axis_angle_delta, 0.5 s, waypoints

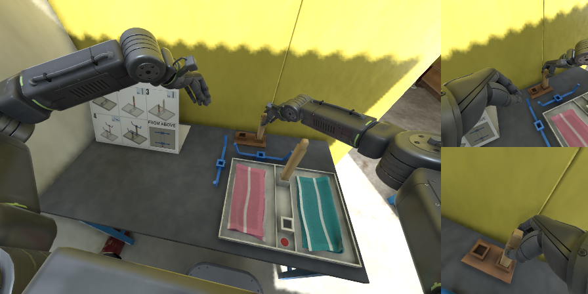R 698 -63 131, 1 42 -91, 100 -2 0, 19, tips 13 24 104, 17 55 106, 3 56 105, -10 50 102, -23 51 92. L 523 132 326, 1 -43 -90, -100 -2 0, 0, tips 13 -37 105, 18 -45 106, 4 -42 105, -11 -42 102, -23 -44 92. Base. Camera 131 15 609, 63 12 -77, 19 -98 0

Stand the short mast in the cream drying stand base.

right position: 0.0 0.0 3.3; gripper: 0.4; thumb: 0.2 1.8 -0.6; index: 0.0 -1.3 -0.4; middle: 0.1 -0.7 -0.2; ring: 0.0 -0.2 0.0; little: 0.0 -0.2 0.0
left position: 0.0 0.0 0.0; thumb: 0.1 -0.4 -0.2; index: 0.0 0.3 -0.1; middle: 0.0 0.2 -0.1; ring: 0.0 0.0 0.0; little: 0.0 0.0 0.0
base: 0.0 0.0 0.0
